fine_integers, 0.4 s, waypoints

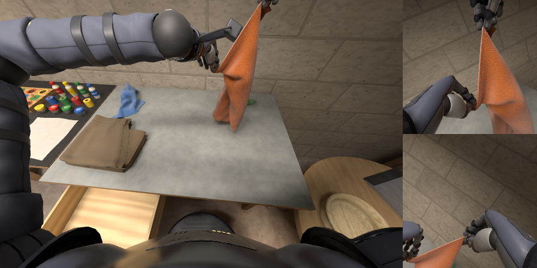R 559 -148 1308, 50 16 -85, 85 10 52, 0, tips 15 41 124, 23 52 126, 4 47 125, -12 47 122, -28 50 110. L 565 -43 1153, 34 -34 -88, -90 14 -40, 0, tips 15 -40 125, 22 -51 126, 7 -54 127, -12 -47 122, -28 -49 109. Base. Head 0 53. Camera 125 0 1365, 61 0 -80, 0 -100 0
55888,-14768,130827,18137,20974,6733,0,1478,4138,12417,2265,5178,12590,428,4748,12533,-1242,4729,12203,-2802,4952,10953,56477,-4300,115271,-18800,23282,-7551,0,1462,-4026,12465,2158,-5085,12584,672,-5354,12698,-1241,-4734,12181,-2795,-4927,10929,0,0,0,2,9193

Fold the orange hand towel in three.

55819,-14790,131000,18142,20972,6773,25,1988,7439,10661,1878,3181,11612,487,3671,11990,-1242,4725,12205,-2795,4949,10954,56484,-4311,115260,-18801,23283,-7548,0,1922,-7497,10684,1820,-2950,11562,491,-4067,12060,-1239,-4785,12175,-2787,-4924,10929,1,0,1,-15,9190
